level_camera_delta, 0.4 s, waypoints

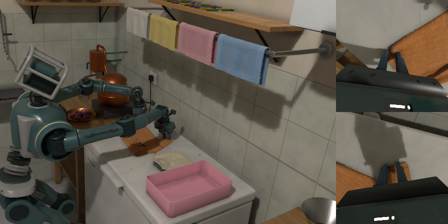R 63 910 1792, 21 91 37, 87 0 -49, 22. L -92 911 1935, 17 98 -6, -30 0 -96, 21. Base. Camera 927, 3 39 92, 100 -8 0

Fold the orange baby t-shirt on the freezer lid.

R501504500499500501491 L499504497500501501491 B500500500
